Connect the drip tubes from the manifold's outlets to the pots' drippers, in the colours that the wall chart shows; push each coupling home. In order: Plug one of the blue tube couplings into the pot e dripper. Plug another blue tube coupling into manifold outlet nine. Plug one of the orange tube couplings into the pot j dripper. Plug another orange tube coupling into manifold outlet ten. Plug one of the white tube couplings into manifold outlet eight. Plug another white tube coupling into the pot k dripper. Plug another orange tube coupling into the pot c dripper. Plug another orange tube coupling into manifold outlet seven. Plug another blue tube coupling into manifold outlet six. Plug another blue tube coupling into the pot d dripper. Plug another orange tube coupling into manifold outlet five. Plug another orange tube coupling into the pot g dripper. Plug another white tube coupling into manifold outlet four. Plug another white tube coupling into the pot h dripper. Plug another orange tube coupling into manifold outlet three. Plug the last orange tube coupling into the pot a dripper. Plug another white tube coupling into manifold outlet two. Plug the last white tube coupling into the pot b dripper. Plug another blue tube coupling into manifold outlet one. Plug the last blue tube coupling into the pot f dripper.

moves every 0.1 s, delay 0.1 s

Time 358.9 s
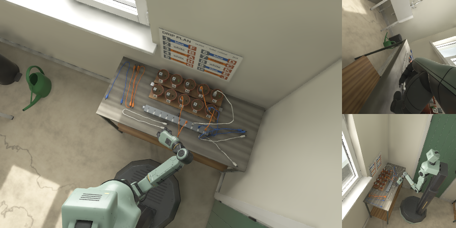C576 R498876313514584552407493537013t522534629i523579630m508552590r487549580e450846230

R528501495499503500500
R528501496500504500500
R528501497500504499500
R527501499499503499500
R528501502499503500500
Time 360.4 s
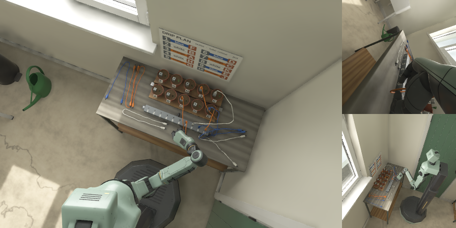C576 R516868313520584550412494546013t522534629i523579630m508552590r487549580e462845236

R478468511
R478466513
R479466513
R480467512
R481470511
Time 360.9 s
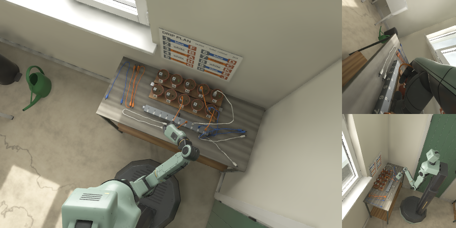C576 R503849319520585549412494547013t522534629i523579630m508552590r487549580e462845239

R485477508r500499499
R490484506
R495492503
hold
Rr500501500
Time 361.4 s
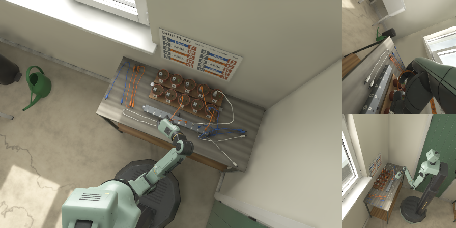C576 R497840323520585549412493546013t522534629i523579630m508552590r487548580e464844241

R500500500
Rt500501500i500499500
Rt500505500i500495500
hold
Ri500495500
Ri500495500
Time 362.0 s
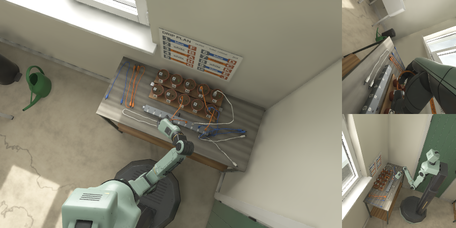C576 R497840323519585550412493546007t522537629i524576630m508552590r487549580e464844241

Ri501495500
Rt500501500i501495500
Rt500502500i501495500
Rt500504500i500495500
Rt500504500i500495500
